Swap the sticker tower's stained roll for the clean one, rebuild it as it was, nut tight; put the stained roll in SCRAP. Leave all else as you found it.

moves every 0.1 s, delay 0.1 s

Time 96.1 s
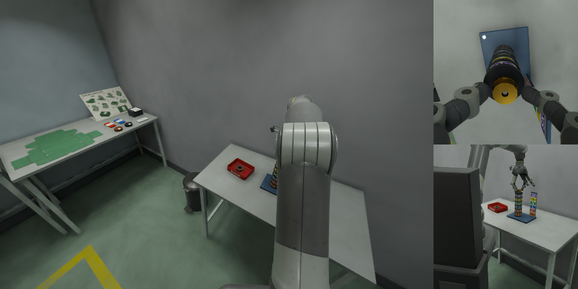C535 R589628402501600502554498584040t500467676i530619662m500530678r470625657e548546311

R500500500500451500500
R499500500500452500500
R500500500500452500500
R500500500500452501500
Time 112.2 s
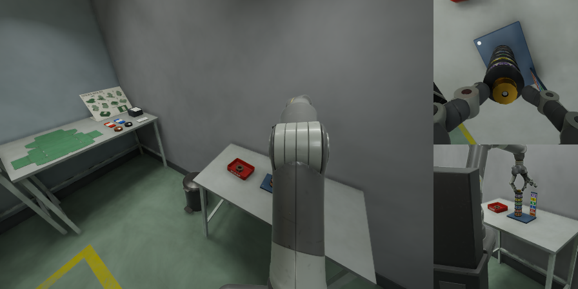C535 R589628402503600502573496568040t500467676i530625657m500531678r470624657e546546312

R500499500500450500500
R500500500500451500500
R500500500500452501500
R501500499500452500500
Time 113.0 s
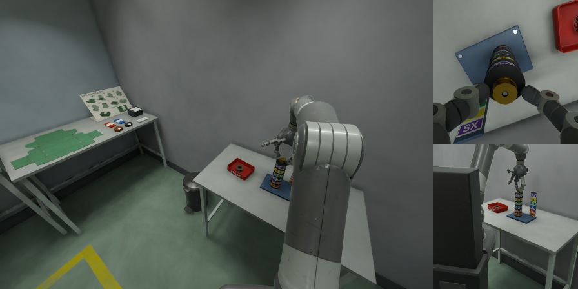C535 R589628402498600503434496575040t500467676i530625657m500531678r470624657e556545308

R500499500500452500500
R500500500500452500500
R500500500500452500500
R500500500499452500500
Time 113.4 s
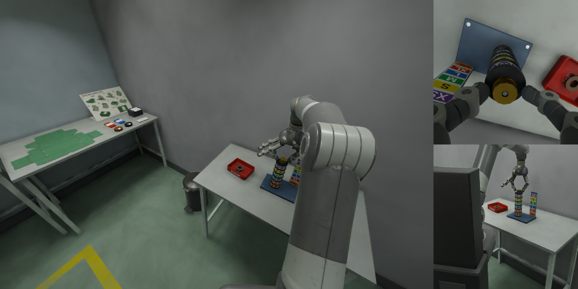C535 R589628402497600501402496519040t500467676i530625657m500531678r470624657e559545308

R500501500499454500500e505503503
R500501501500462500500t500505500m500495500
R500499500500479500500
R500499500500493500500m500495500
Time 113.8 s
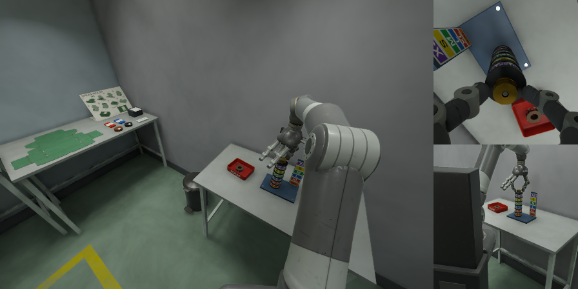C535 R589628402497600498414497449036t500469676i530625657m500529678r470624657e562547309

R500500500t500505500m500495500
Rt500505500m500495500
Rt500504499i500499501m500493498r500499501
Rt500515494i500496503m500477490r500494505
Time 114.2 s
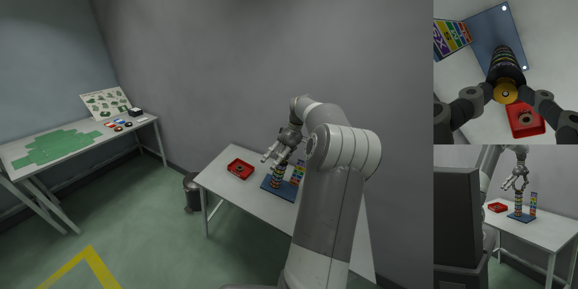C535 R589628402497600498415497447028t500473676i530625657m500524678r470624657e562547309

R500500500500506500500t500524490i500492507m500464482r500493506
R500500500500523500500t500522491i500492506m500467485r500492506
R500499500500538500500t500522491i500492506m500466484r500492506
R500499500500545500500i500492506r500492506
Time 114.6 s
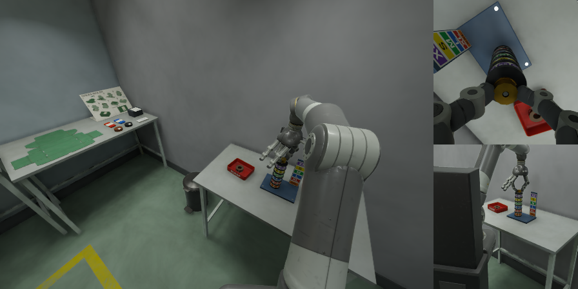C535 R589629402497600499403496477024t500475675i530615665m500523677r470616664e561546309

R500499500500548500500i500492505r500492505
R500499500500549500500i500492505r500492505
R500499500500549500500i500492505m500466485r500492505
R500499500500548500500i500492505r500492505
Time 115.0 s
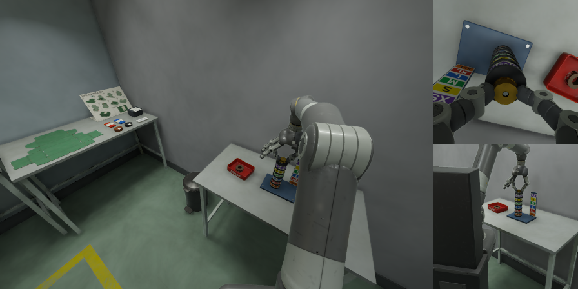C535 R589629402497600502414496550024t500475675i530606671m500522677r470606670e557546309

R500499500500548500500i500492504m500467485r500492505
R500499500500548499500r500493504
R500499500500549499500t500521492i500496502
R500499500500549500500i500496502m500468486r500498501
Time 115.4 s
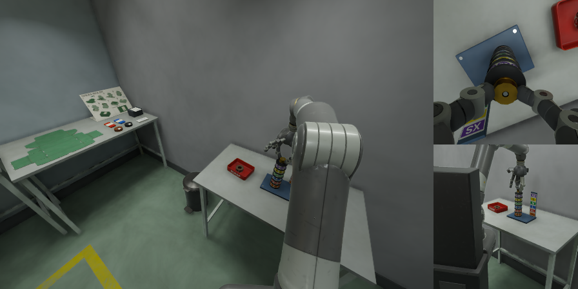C535 R589629402499600503471497596024t500475675i530598675m500522677r470598675e553545309

R500499500500548500500r500499500e486501503
R500499500500549500500
R500499500500550500500
R500499500500550500500t500520492m500469486r500498501
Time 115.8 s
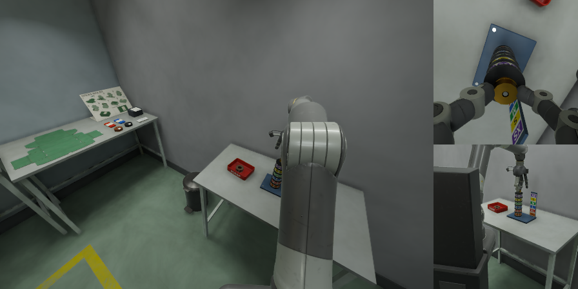C535 R589629402501600503537497593024t500475675i530595676m500522677r470596676e548545310

R500499500500551499500
R500499500500551500500
R500499500500552500500
R500499500500553500500
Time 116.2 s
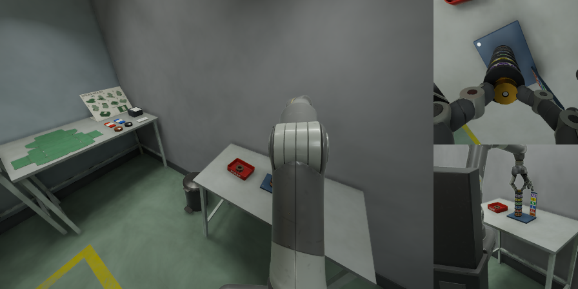C535 R589629402503600501596497529025t500475675i530595676m500522677r470595677e542547314

R500499500500553500500
R500499500500553500500
R500499500500553500500e486511512
R500499500500553500500
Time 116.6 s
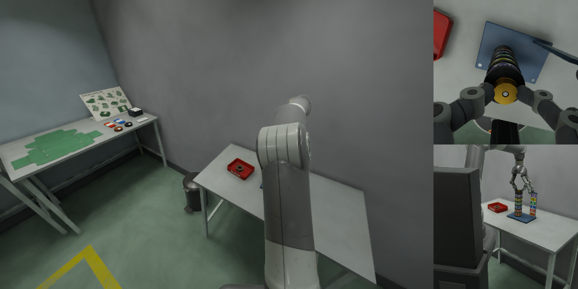C535 R589629402503600498586497449025t500475675i530595676m500522677r470595677e536551318

R500499500500554500500
R500499500500554500500
R500499500500553500500
R500499500500553500500
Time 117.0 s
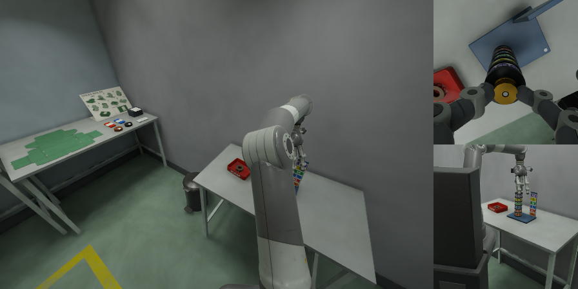C535 R589629401501600497519497402025t500475675i530595676m500522677r470595677e531557323

R500499500500553500500
R500499500500553500500
R500499500500554500500
R500499500500553500500
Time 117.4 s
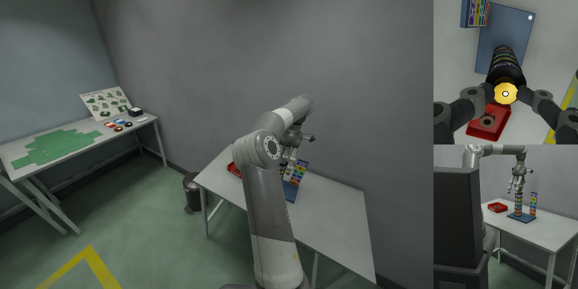C535 R589629402498600498441497420025t500475675i530595676m500523677r470595677e526563328

R500500500500549500500
R503500497499543500500e489523514
R503500496499527500500e491520512
R501500498500510500500m500470487e495511507
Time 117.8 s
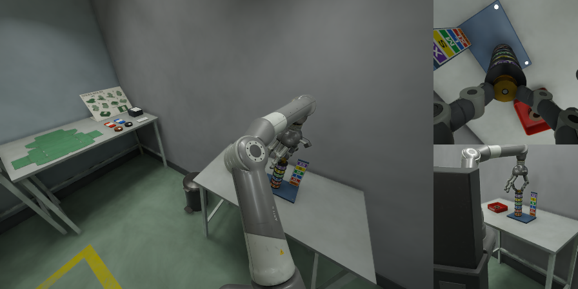C535 R589629402497600499406497467024t500475675i530595676m500521677r470595677e521572333

hold
Rt500520493m500472488
R502500496t500519493m500473488
hold
Rt500514495m500479492
Rt500505499m500493498
R502500496499499500500t500499500m500501500
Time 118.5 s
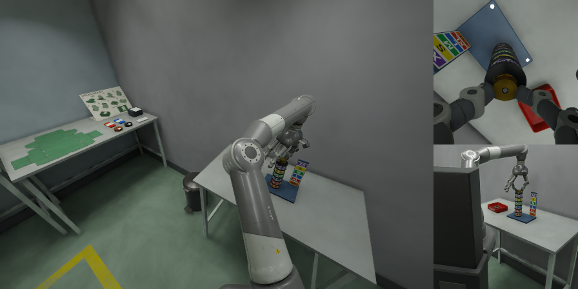C535 R589629402497600500405497469024t500474675i530595676m500522677r470595677e521573334

R502500496499500500500t500498500m500502500e500503502
R502499496t500497500m500503500e498506503
R501493498t500497500m500503500e500504502
R500484499500500500500t500487500i500514492m500513500r500515492e504498500
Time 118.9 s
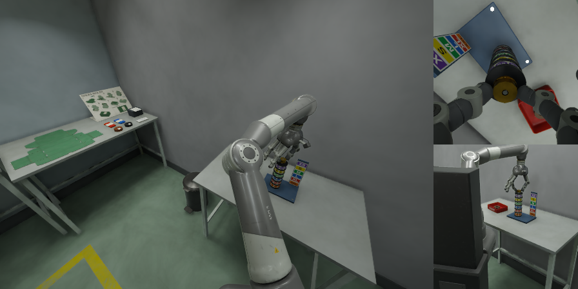C535 R589627402497600499405497469032t500470676i530595676m500525678r470595677e520575335

R500472495t500479500i500522487m500521500r500519490
R498465490i500523485m500520500r500518489
R494466481t500488500i500515489r500513490
R491473475i500509492r500510492
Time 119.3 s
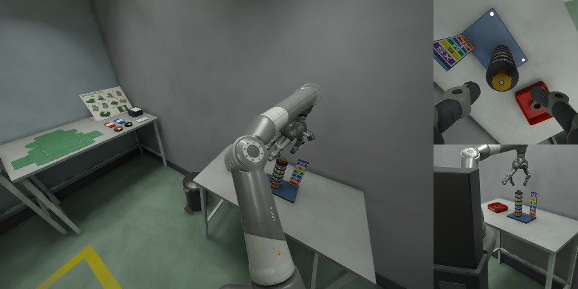C535 R588613397497600499405497469071t500452676i530618662m500546678r470614665e521567330

R492481477i500506495r500510492
R495488484
R498495493
Rr500501499
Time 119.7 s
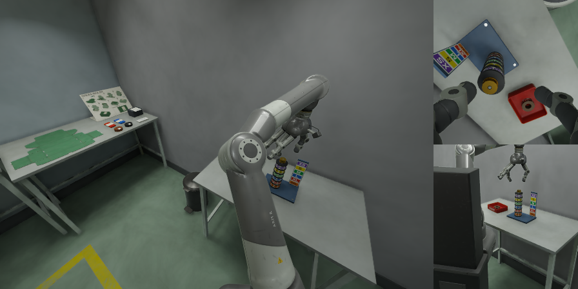C535 R585607390497600500405497469074t500450676i530624657m500548678r470624658e517562325

R500501500
hold
hold
hold
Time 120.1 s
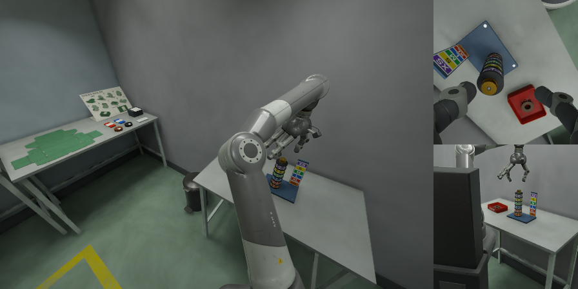C535 R585607390497600499405497469074t500450676i530624657m500548678r470624657e517562325

hold
hold
hold
hold
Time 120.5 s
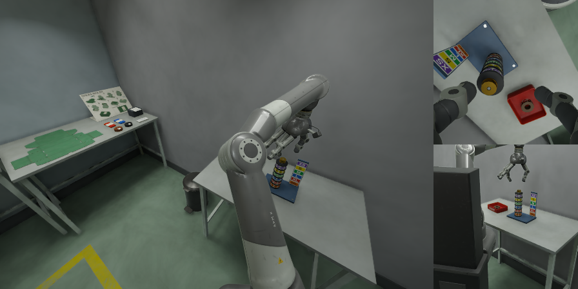C535 R585607390497600499405497469074t500450676i530624657m500548678r470624657e517562325

hold
hold
hold
hold
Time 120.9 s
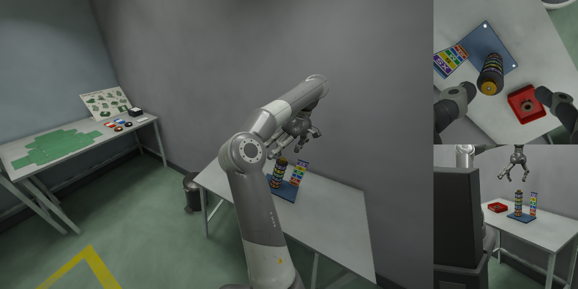C535 R585607390497600499405497469074t500450676i530624657m500548678r470624657e517562325

done
